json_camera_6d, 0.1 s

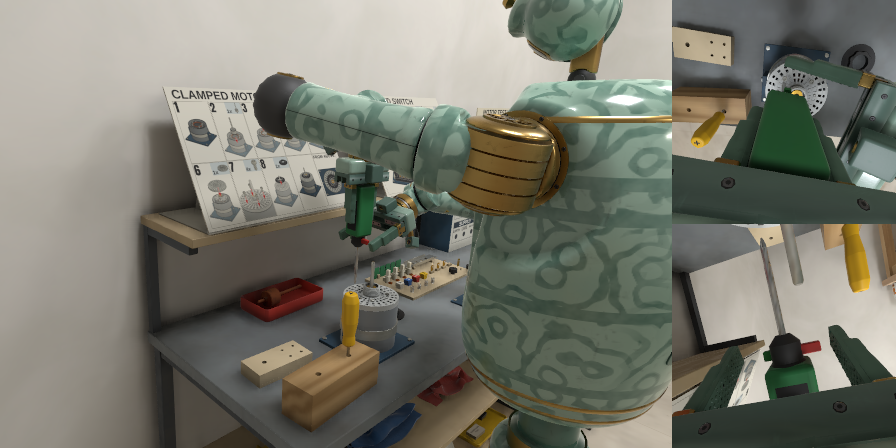R 49 32 1023, -74 47 -49, 64 23 -74, 85. L 49 -17 1006, -6 96 26, 77 -13 63, 42. Base. Camera 548, 5 -96 -27
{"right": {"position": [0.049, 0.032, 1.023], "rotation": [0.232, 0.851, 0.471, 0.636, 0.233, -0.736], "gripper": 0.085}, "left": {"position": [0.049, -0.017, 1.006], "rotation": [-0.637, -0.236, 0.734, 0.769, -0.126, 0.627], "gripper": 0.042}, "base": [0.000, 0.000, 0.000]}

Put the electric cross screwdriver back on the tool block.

{"right": {"position": [0.039, 0.029, 1.035], "rotation": [0.232, 0.851, 0.471, 0.633, 0.236, -0.738], "gripper": 0.085}, "left": {"position": [0.050, -0.019, 1.007], "rotation": [-0.637, -0.235, 0.734, 0.769, -0.126, 0.627], "gripper": 0.032}, "base": [0.000, 0.000, 0.000]}
